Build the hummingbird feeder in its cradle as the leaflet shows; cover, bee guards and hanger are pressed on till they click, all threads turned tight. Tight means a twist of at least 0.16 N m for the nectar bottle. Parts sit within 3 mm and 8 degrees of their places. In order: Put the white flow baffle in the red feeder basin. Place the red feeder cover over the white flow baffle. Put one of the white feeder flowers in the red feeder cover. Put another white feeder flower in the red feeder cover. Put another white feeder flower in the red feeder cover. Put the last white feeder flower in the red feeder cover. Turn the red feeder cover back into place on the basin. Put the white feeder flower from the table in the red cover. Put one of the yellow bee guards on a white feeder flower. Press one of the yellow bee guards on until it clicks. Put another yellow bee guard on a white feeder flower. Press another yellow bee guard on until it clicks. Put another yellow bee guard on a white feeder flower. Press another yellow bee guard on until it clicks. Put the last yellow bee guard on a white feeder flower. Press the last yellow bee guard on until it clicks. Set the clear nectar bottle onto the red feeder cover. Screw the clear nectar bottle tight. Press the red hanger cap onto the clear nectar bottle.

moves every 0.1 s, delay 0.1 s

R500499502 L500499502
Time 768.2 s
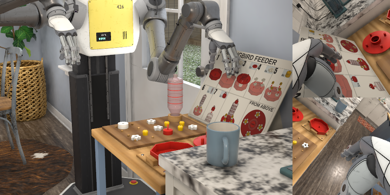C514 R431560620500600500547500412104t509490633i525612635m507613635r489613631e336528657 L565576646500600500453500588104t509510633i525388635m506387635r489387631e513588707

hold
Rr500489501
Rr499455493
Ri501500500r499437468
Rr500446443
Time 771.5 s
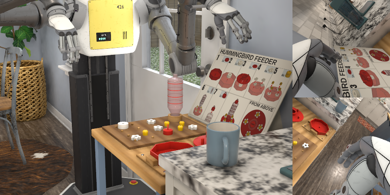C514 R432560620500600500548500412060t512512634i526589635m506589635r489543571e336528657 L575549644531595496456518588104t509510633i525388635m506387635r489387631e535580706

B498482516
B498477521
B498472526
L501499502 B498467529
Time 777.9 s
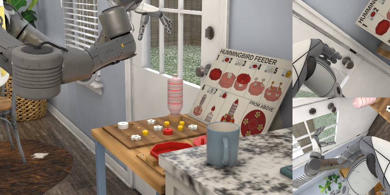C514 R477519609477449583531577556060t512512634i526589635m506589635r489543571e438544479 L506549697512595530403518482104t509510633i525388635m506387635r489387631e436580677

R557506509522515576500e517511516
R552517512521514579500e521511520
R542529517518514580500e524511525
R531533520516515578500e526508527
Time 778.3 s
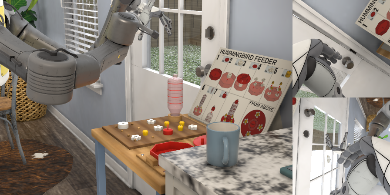C514 R504520612557447563466555576060t512512634i526589635m506589635r489543571e444549486 L506549697512595530403518482104t509510633i525388635m506387635r489387631e436580677

R515539523512513574500e526504528
R501539524509514569500
R487537524505514564500
R476534522502513558500e523498530
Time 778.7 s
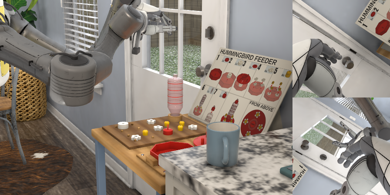C514 R514538620587523544456493590060t512512634i526589635m506589635r489543571e454552497 L506549697512595530403518482104t509510633i525388635m506387635r489387631e436580677

R467530520498513552500e521497529
R462525517495512546500e519497527
R460520513493511541500e517495526
R461516509491510535500e515495524
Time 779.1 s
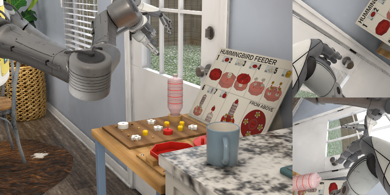C514 R501554627553580528488474596060t512512634i526589635m506589635r489543571e462551509 L506549697512595530403518482104t509510633i525388635m506387635r489387631e436580677

R463512506490510530500e513496521
R467509503490509524500e511495519
R472506501491507519500e509495517
R477503500492505514500e507497513
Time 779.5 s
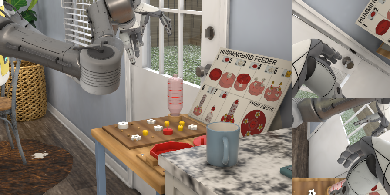C514 R484561628516598511512487598060t512512634i526589635m506589635r489543571e467549518 L506549697512595530403518482104t509510633i525388635m506387635r489387631e436580677

R483502499494504510500e505497511
R489500500496502506500e503499507
R494500500498501503500
hold
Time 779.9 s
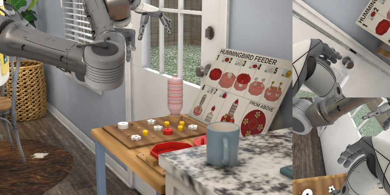C514 R476563627501600501519499598060t512512634i526589635m506589635r489543571e469548522 L506549697512595530403518482104t509510633i525388635m506387635r489387631e436580677

hold
R499500501
R499507501
R499516500
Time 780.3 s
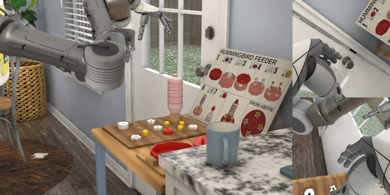C514 R476563628500600500519500598060t512512634i526589635m506589635r489543571e469548522 L506549697512595530403518482104t509510633i525388635m506387635r489387631e436580677

R499530500
R499542500
R499551500
R499554500
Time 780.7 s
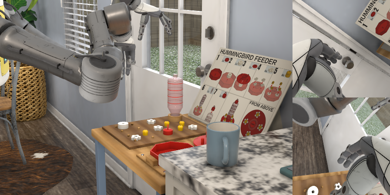C514 R476578627500600500519500598060t512512634i526589635m506589635r489543571e466556521 L506549697512595530403518482104t509510633i525388635m506387635r489387631e436580677

R498555500
R498554500
R498549500
R499542500500499500500
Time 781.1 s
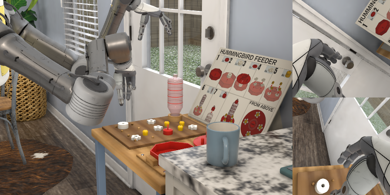C514 R476601627500600500519500598060t512512634i526589635m506589635r489543571e459570519 L506549697512595530403518482104t509510633i525388635m506387635r489387631e436580677

R499530500
R499520500
R498509500
R499502500
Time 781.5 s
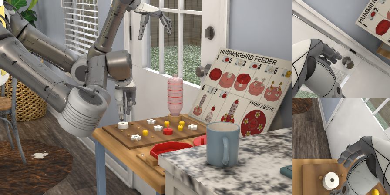C514 R476613627499600500518500598060t512512634i526589635m506589635r489543571e454577518 L506549697512595530403518482104t509510633i525388635m506387635r489387631e436580677

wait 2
R499499501
R499500501t500502500i500498500m500498500
R499505500t501505500i500495500m500495500
R499511500
R499515500500501499500t501504500i500495500m500495500
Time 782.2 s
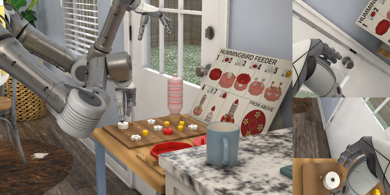C514 R476614627500600500518500598057t513514634i526587635m506587635r489543571e454578518 L506549697512595530403518482104t509510633i525388635m506387635r489387631e436580677

R498516500t501504500i500495500m500495500
R498512500t501504500i500495500m500495500
R499507500t501504500i500495500m500495500
R499503500t501504500i500495500m500495500
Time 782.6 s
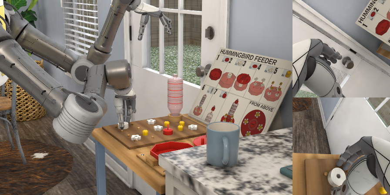C514 R476620627500600500519500598045t513519634i526581636m506581635r489543571e451582518 L506549697512595530403518482104t509510633i525388635m506387635r489387631e436580677

Rt501504500i500495500m500495500
Rt501504500i500495500m500495500
Rt501504500i500495500m500495500
Rt501504500i500495500m500495500
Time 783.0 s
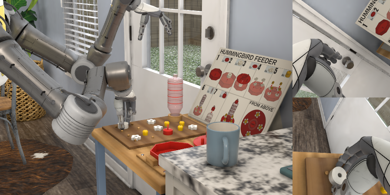C514 R476621627500600500519500598035t514524634i526575636m506575635r489543571e451582518 L506549697512595530403518482104t509510633i525388635m506387635r489387631e436580677

Rt500499500i500499500m500495500
Rt500506499i499497499m500498499r500500499
Rt501512497i499495498m500497498r500500497
R499498500t501513497
R500491499500501500500t501511498r500500497
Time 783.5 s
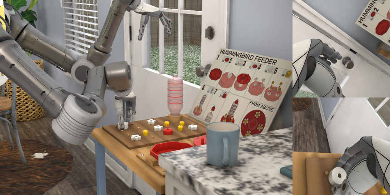C514 R476621627500600500519500598031t514525634i525573635m506572635r489543570e451582518 L506549697512595530403518482104t509510633i525388635m506387635r489387631e436580677

R502484496500502500500t501511498i499494499m500495498r500500497
R509482481500504500500t501511498i499493499r500500497
R517484466500506500500t501511498r500501497
R523488454500507500500t501511498r500501497
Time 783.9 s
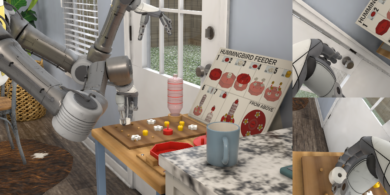C514 R479615622500600500523500597030t515526634i526573636m506572635r489543566e451579515 L506549697512595530403518482104t509510633i525388635m506387635r489387631e436580677

R524492451500508500500t501512498m500495499r500501497
R525494450500508500500t501512497r500501497
R526495450499508500500t501512497i499493498m500494498r500501497
R526497450499508500500t501512497r500501498
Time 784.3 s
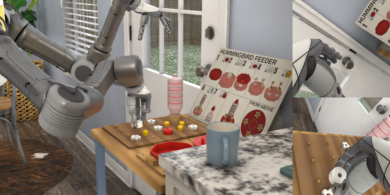C514 R490612601500600501534499594030t515526634i526573636m506572635r489545562e446571500 L506549697512595530403518482104t509510633i525388635m506387635r489387631e436580677

R525498450500508500500t500512498r500501499
R525498450500508500500t501514497i499493498r500501499
R526498450499508500500t501515497i499492498m500494498
R526498450499508500500t501515497
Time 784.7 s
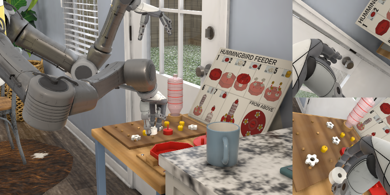C514 R502611580500600500545500589030t514526634i526572635m506572635r489546560e440563488 L506549697512595530403518482104t509510633i525388635m506387635r489387631e436580677

R525498451499508499500t501515497
R522499455500508499500t501515497
R520499461500508500500t501515497
R515498471499506500500t501515497
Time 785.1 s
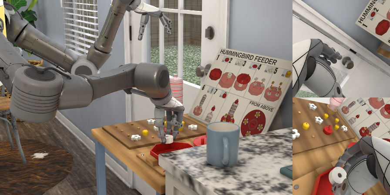C514 R513611561500600500555500584030t515526634i526572635m506572635r489546560e435556481 L506549697512595530403518482104t509510633i525388635m506387635r489387631e436580677

R509498481499505500500t501515497
R503499491t501515497
R500499498t501515497
R499499501t501515496
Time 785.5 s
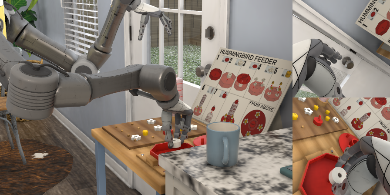C514 R517611553500600500559500580030t514526634i526572635m506572635r489546560e434554479 L506549697512595530403518482104t509510633i525388635m506387635r489387631e436580677

Rt501515496
Rt500515496
R498502501t500514497
R498505502t500514497
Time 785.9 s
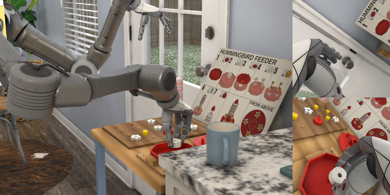C514 R517611554500600500559500580030t515526634i526572635m506572635r489546560e434554479 L506549697512595530403518482104t509510633i525388635m506387635r489387631e436580677

R498509502t500514497
R499510501t500515497
R499509500500500499500t500515497
R499507500t500515497
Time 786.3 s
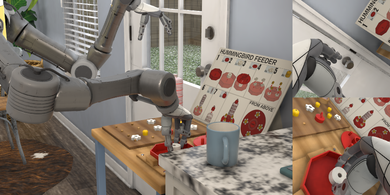C514 R517616554500600500559500581030t515526634i526572635m506572635r489546560e434556480 L506549697512595530403518482104t509510633i525388635m506387635r489387631e436580677

R499507501t500515497
R499507501t500515496
R498507501t500515496
R498506501t500515496
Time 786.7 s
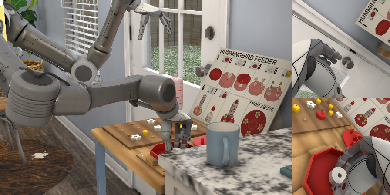C514 R517619554500600500559500581030t515526634i526572635m506572635r489546560e433558480 L506549697512595530403518482104t509510633i525388635m506387635r489387631e436580677

Rt500514497
R499500500t500514497
Rt500515497
Rt500515497
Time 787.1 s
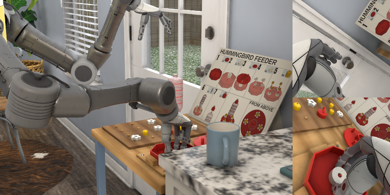C514 R517620554500600500559500581030t515526634i526572635m506572635r489546560e433559480 L506549697512595530403518482104t509510633i525388635m506387635r489387631e436580677

Rt500511498i499494499m500495499
Rt500504500i500498500m500498500
R499498501t500499500i500501500m500501500
hold
Ri500501500
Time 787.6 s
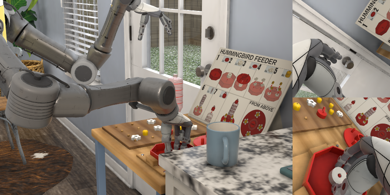C514 R517620554500600500559500580032t514524634i526573636m506573635r489546560e433559480 L506549697512595530403518482104t509510633i525388635m506387635r489387631e436580677

Rt500499500i500501500m500501500
Rt500497500i500503500m500503500
R499498501t499493500i500509500m500509500r500499503
R499496501t499492500i499511500m500511500r500499506
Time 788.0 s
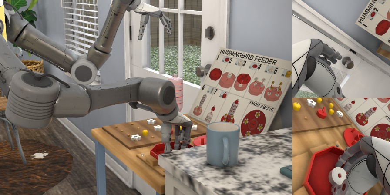C514 R517620554500600500559500580037t514522634i526576636m506575635r489546560e433559480 L506549697512595530403518482104t509510633i525388635m506387635r489387631e436580677

R499490500t498490500i499511500m500512500r500499507
R500484502i499508500m500509500r500499506
R507480509500498500500t499497500r500499505
R517479517500496500500r500498504
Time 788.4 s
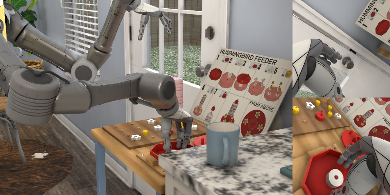C514 R517616554500600500559500581060t512512634i525589636m506589635r489545568e433557480 L506549697512595530403518482104t509510633i525388635m506387635r489387631e436580677

R528484525500494500500
R535491531500493500500
R538496534500493500500
R539497534500493500500
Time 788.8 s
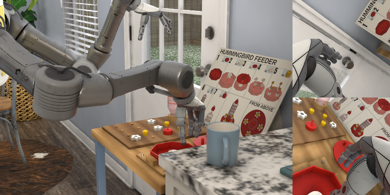C514 R530611565500600500552500586061t512512634i525590636m506590635r489543571e445558490 L506549697512595530403518482104t509510633i525388635m506387635r489387631e436580677

R538498534500493499500
R537499533499493499500
R533502530499494499500
R528503525500494499500
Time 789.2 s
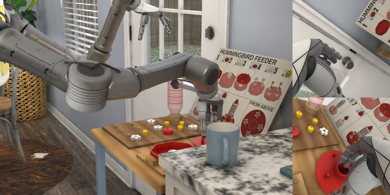C514 R546611579499600500542500591061t512512634i525590636m506590635r489543571e460559510 L506549697512595530403518482104t509510633i525388635m506387635r489387631e436580677

R519505517500495498500
R510505510500496498500
R503503504
hold
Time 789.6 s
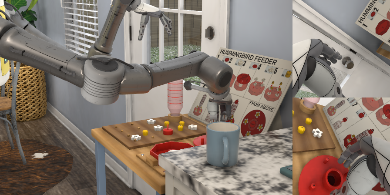C514 R553614586500600500536500593061t512512634i525590636m506590635r489543571e467558524 L506549697512595530403518482104t509510633i525388635m506387635r489387631e436580677

R499499500
hold
R499500501t500502500i500499500m500498500
R498507500t501505500i500496500m500495500
R497514499
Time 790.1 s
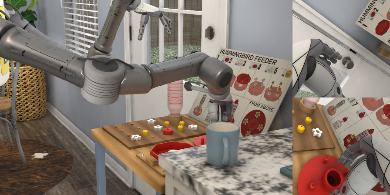C514 R553614586500600500536500593061t512513634i525590636m506590635r489543571e467558525 L506549697512595530403518482104t509510633i525388635m506387635r489387631e436580677

R497514499499499500500t501504500i500496500m500495500
R498510500t501504500i500495500m500495500
R498504501t501504500i500495500m500495500
R498501501t501504500i500494500m500495500
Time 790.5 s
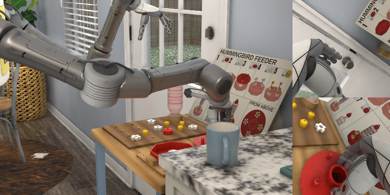C514 R553620586500600500535500594050t513518634i525584636m506583635r489543571e466561526 L506549697512595530403518482104t509510633i525388635m506387635r489387631e436580677

Rt501504500i500494500m500495500
Rt501504500i500494500m500495500
Rt500500499i500500499m500495500
Rt501509499i500495499m500497499
